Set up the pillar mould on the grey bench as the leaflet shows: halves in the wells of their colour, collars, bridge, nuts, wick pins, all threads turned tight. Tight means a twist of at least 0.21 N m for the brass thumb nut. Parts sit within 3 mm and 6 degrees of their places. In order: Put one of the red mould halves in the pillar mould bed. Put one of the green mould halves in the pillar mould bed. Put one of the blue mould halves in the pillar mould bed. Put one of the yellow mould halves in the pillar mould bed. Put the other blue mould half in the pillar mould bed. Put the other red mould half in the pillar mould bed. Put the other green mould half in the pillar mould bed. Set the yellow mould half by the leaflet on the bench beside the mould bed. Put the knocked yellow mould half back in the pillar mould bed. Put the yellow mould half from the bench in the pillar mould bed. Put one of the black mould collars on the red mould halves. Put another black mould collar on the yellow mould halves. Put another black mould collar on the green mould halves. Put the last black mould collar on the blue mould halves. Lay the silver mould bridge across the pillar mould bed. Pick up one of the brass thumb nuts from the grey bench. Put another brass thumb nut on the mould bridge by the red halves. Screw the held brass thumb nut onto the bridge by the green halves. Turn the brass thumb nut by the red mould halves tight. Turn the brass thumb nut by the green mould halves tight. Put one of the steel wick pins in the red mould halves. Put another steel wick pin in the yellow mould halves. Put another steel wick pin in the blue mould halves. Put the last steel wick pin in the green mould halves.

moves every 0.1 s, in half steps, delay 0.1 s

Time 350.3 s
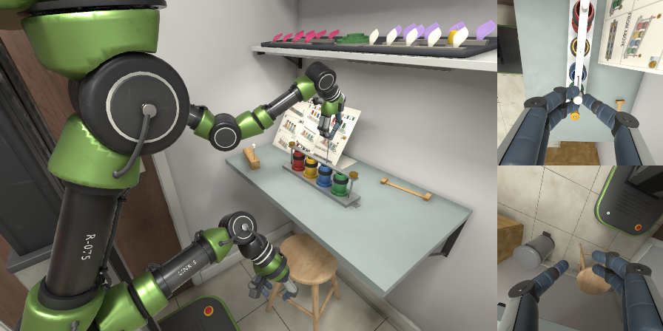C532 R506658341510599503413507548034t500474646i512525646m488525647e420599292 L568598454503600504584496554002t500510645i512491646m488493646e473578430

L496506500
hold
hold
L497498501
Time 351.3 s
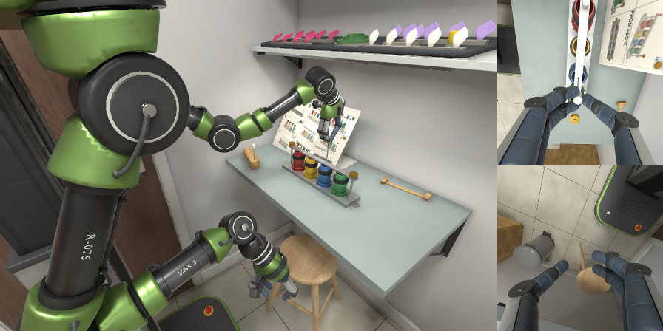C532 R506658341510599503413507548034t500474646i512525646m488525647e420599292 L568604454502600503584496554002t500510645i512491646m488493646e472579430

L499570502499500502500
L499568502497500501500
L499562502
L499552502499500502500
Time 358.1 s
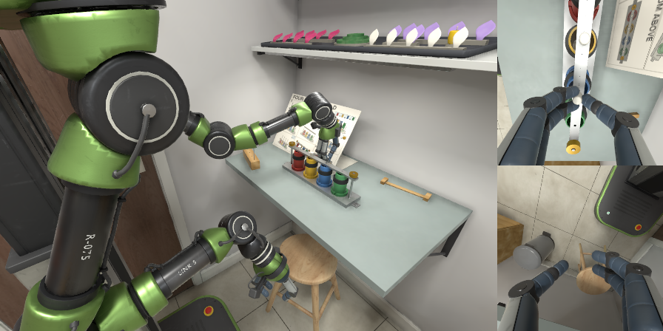C532 R506658341510599503413507548034t500474646i512525646m488525647e420599292 L568622454503600503584496554002t500510644i512490646m488492646e468584429

L497512501
L497498501
hold
L498498499
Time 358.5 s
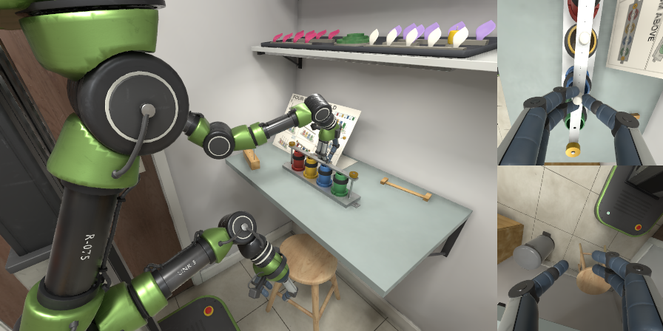C532 R506658341510599503413507548034t500474646i512525646m488525647e420599292 L568623454503600503584496554001t500510644i512490646m488492646e468584429

hold
hold
hold
hold
L498496499
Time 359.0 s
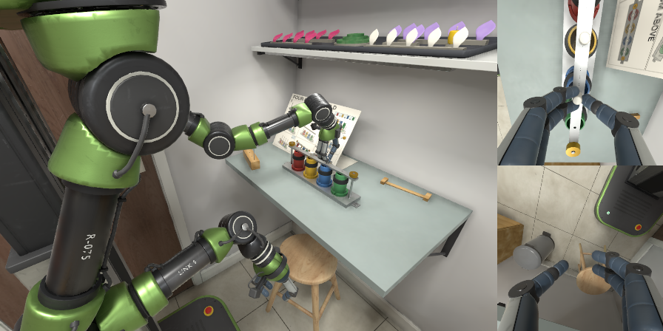C532 R506658341510599503413507548034t500474646i512525646m488525647e420599292 L568623454503600503584496554001t500510644i512490646m488492646e468584429

L497492501t500495499i500506498
L499490502498500504500t500497499i500505498m500502499
L503488504494500511500
L503494504494500511500
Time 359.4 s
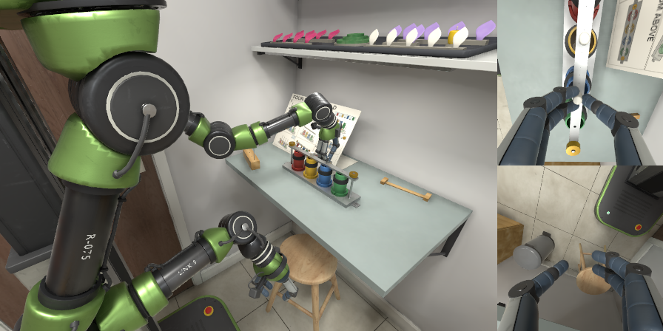C532 R506658341510599503413507548034t500474646i512525646m488525647e420599292 L568622454501600502584498554002t500510645i512490646m488492646e469583430

L501500503
L498508499
L498510499
L498512499500500500500
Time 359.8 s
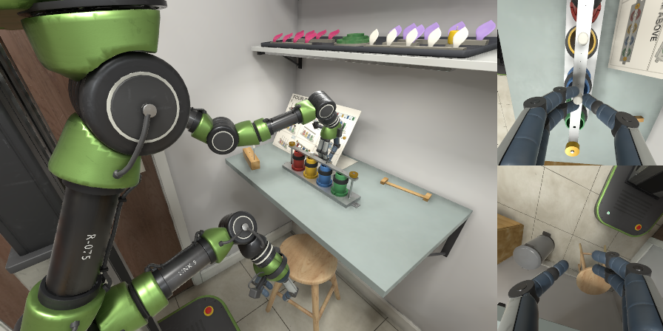C532 R506658341510599503413507548034t500474646i512525646m488525647e420599292 L569623454498600501584501554002t500511645i512490646m488492646e471581430

L496512498
L497498501t500495498i500506498m500503499
hold
Lt500494498
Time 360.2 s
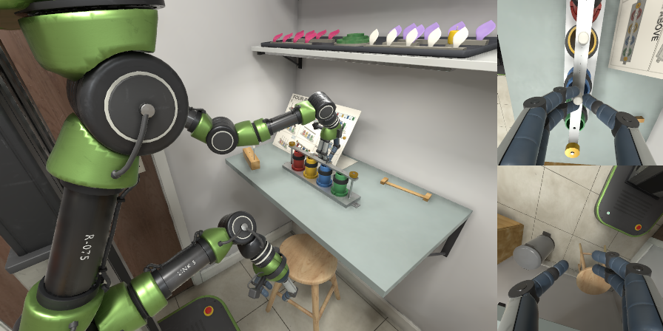C532 R506658341510599503413507548034t500474646i512525646m488525647e420599292 L569623454498600501584501554002t500511645i512491645m488493646e471581431

hold
hold
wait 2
L498496499
L496492498m500504499
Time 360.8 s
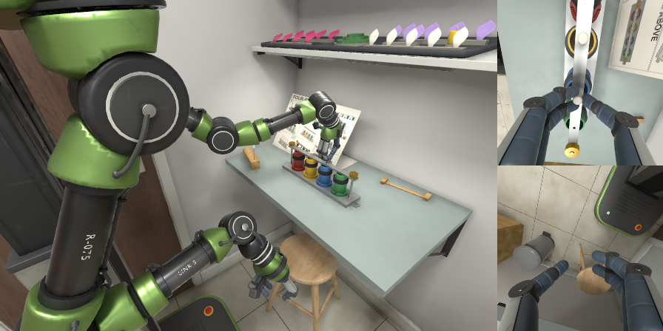C532 R506658341510599503413507548034t500474646i512525646m488525647e420599292 L569623455498600501584502554002t500510645i512490646m488492646e471581431

L496490495506500497500
L494490495511500492500
L494496495511500492500t500494497i500507497m500504498
L495502497t500493497
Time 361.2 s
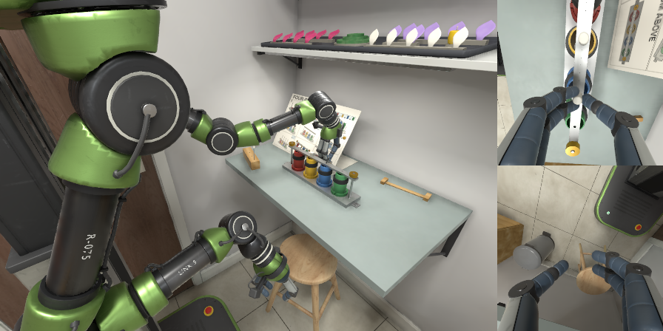C532 R506658341510599503413507548034t500474646i512525646m488525647e420599292 L569622454499600503584499554002t500510645i512490646m488493647e470582430

L496508500
L497510501
L499512502
L499512502
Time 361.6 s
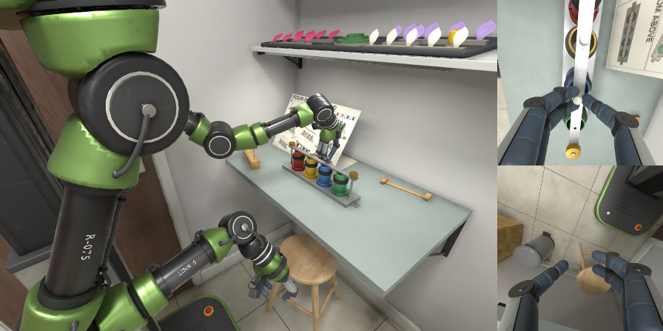C532 R506658341510599503413507548034t500474646i512525646m488525647e420599292 L568623454501600506584496554002t500510645i512491646m488493646e469584429

L497498501
hold
hold
hold
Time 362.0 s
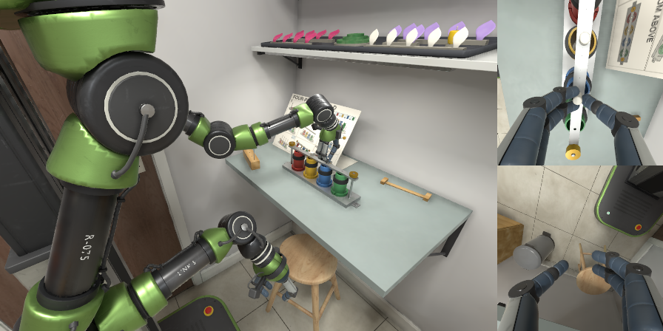C532 R506658341510599503413507548034t500474646i512525646m488525647e420599292 L568623454501600506584496554001t500510644i512491645m488493646e469584429

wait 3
L498496499
L498492499
L498490499497500501500
L499490502493500501500
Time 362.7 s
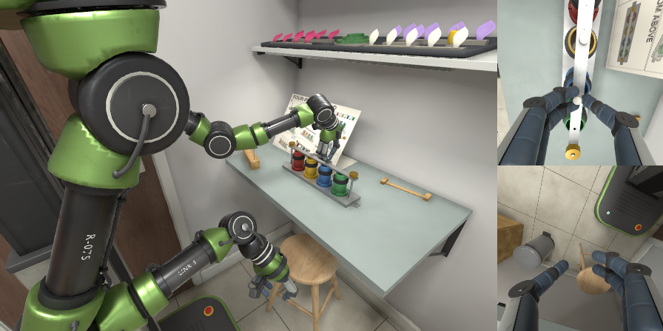C532 R506658341510599503413507548034t500474646i512525646m488525647e420599292 L568623454501600506584496554001t500510644i512490645m488493646e469583429

L499492506489500503500
L499492506487500504500
L499496506487500502500
L498502504
